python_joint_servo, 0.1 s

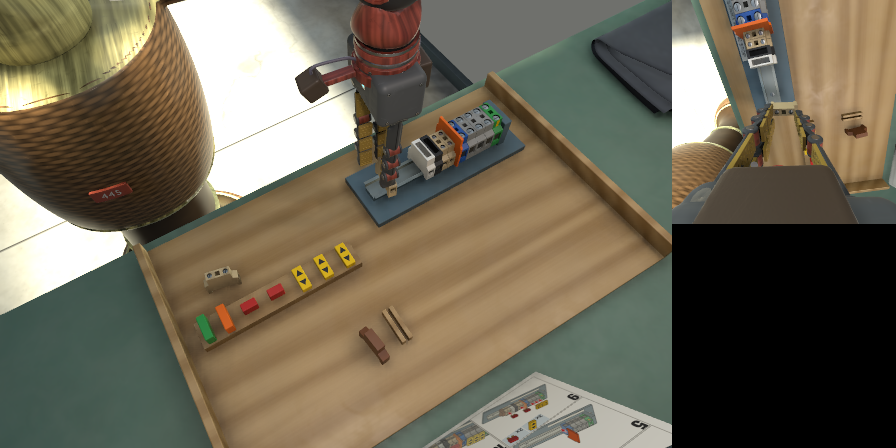R joints -48 13 37 94 0 36 -44, 385 394 135, 0 0 -100, 100 3 0, 33. Torso joints 261. Camera 738 235 644, -48 12 -87, 33 94 -5
arm.servo_j([-0.836, 0.224, 0.638, 1.647, 0.001, 0.627, -0.770])
arm.gripper.move(0.033)
torso.move(0.261)

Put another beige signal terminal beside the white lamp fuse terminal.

arm.servo_j([-0.914, 0.273, 0.640, 1.606, 0.001, 0.615, -0.844])
arm.gripper.move(0.023)
